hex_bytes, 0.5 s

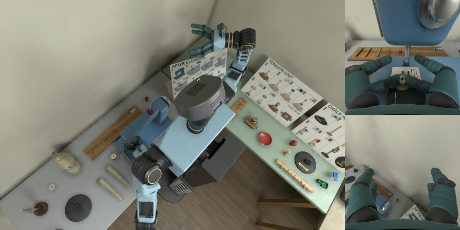R 168 670 628, -95 28 12, 9 -10 99, 112, tips 19 -66 131, 19 66 131, -19 66 131, -19 -66 131. L -121 1209 319, -70 30 65, 68 0 73, 42, tips 19 31 126, 19 -27 119, -19 -12 108, -19 12 107. Base. Camera 1290, 11 92 38, 99 -12 0

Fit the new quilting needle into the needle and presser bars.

8008008008008008000008008008008008008008008008008008008007DC79782562E7F08939F7800800800800800800800800800800800800800800800
